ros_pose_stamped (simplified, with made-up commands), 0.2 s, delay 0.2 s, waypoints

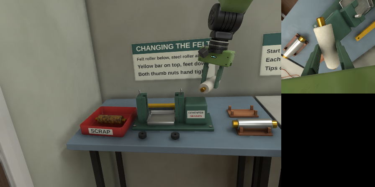R 864 -24 156, 9 18 -98, 84 51 17, 39. Base. Camera 246 452 411, 90 -30 -33, -34 -93 -9
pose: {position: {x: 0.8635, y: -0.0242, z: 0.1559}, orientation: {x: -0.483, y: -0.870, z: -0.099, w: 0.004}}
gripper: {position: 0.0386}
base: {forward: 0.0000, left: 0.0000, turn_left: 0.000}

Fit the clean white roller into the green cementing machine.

pose: {position: {x: 0.9007, y: 0.0355, z: 0.1895}, orientation: {x: -0.664, y: -0.744, z: -0.071, w: 0.006}}
gripper: {position: 0.0284}
base: {forward: 0.0002, left: -0.0001, turn_left: 0.000}
